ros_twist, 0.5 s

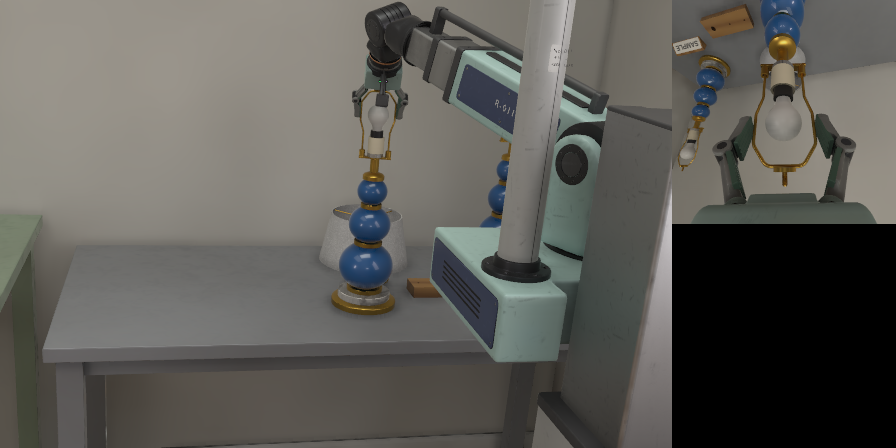R 676 188 1154, 57 -12 -81, 18 98 -1, 75. Base. Camera -983 609 1412, 94 -20 -29, -18 -98 7

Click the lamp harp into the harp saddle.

twist: {linear: {x: 0.000, y: -0.001, z: -0.009}, angular: {x: 0.00, y: 0.00, z: 0.00}}
gripper: {position: 0.065}
cmd_vel: {linear: {x: 0.000, y: 0.000}, angular: {z: 0.000}}
